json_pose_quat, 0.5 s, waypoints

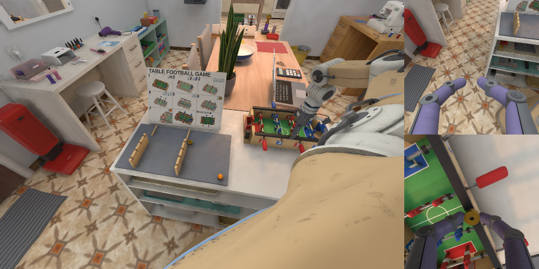R 185 -698 99, -1 0 -100, -25 97 1, 20, tips 0 -18 145, 0 18 146. L 407 381 216, 63 -44 -64, -57 -82 0, 17, tips 0 17 146, 0 -17 146. Base. Head -40 48. Camera 77 -52 654, 51 -43 -74, -64 -77 0
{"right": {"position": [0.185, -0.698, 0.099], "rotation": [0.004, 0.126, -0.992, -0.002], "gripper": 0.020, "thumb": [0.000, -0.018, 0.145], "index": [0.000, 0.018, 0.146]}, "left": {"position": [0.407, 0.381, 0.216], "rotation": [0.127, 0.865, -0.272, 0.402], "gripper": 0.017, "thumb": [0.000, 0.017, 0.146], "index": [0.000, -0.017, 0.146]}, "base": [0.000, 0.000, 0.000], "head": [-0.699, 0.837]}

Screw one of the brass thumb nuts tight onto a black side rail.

{"right": {"rotation": [0.002, -0.413, -0.911, -0.002], "gripper": 0.005, "thumb": [0.000, -0.009, 0.142], "index": [0.000, 0.002, 0.141]}, "left": {"position": [0.406, 0.381, 0.216], "rotation": [0.127, 0.865, -0.272, 0.403], "index": [0.000, -0.017, 0.147]}}
